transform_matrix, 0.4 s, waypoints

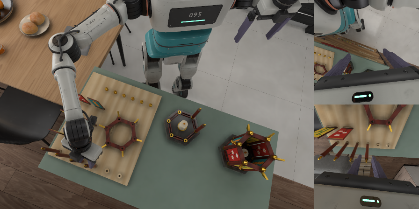R 612 -497 991, 28 -20 -94, 57 82 0, 40. L 241 236 1183, 0 0 -100, 0 100 0, 128. Base. Camera 674 -260 1772, -32 10 -94, 16 99 5
right matrix: -0.768 0.574 0.284 0.612 0.539 0.819 -0.199 -0.497 -0.347 0.000 -0.938 0.991; gripper: 0.040
left matrix: -1.000 0.000 0.000 0.241 0.000 1.000 0.000 0.236 0.000 0.000 -1.000 1.183; gripper: 0.128
base: 0.000 0.000 0.000

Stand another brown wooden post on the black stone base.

right matrix: -0.771 0.573 0.277 0.627 0.537 0.819 -0.201 -0.506 -0.342 -0.006 -0.940 0.945; gripper: 0.028
left matrix: -1.000 0.000 0.000 0.242 0.000 1.000 0.000 0.236 0.000 0.000 -1.000 1.183
